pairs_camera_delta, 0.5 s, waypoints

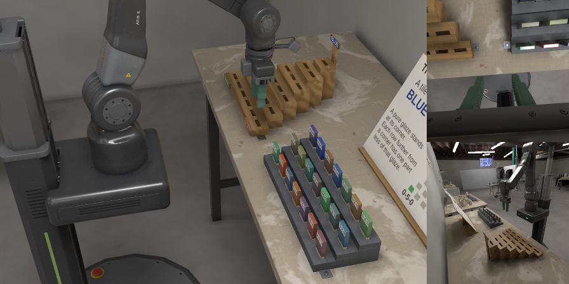R 117 -115 1496, 2 80 60, 21 58 -78, 45. Base. Camera 1802, -3 -80 -59

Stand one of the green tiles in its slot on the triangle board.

position x=+51 y=+80 z=-23 rotation rx=-0.4 ry=+0.2 rz=-0.3 | base forward=+0 left=+0 turn_left=+0.0
